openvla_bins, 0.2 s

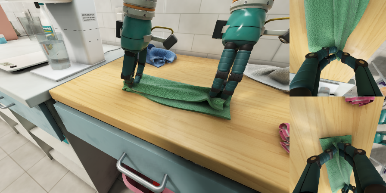R 168 -15 274, -11 92 37, -45 29 -85, 0, tips 0 -10 146, 12 6 148, -12 8 149. L -35 -40 325, -16 76 63, -26 58 -77, 0, tips 0 5 144, 12 -9 145, -12 -9 146. Base. Head 25 35. Camera 1060, 0 -82 -57

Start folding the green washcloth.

128 129 128 130 128 126 0 128 128 128 128 128 128 128 128 128 128 128 128 128 128 128 0 128 128 128 128 128 128 128 128 128 128 128 128 128 128
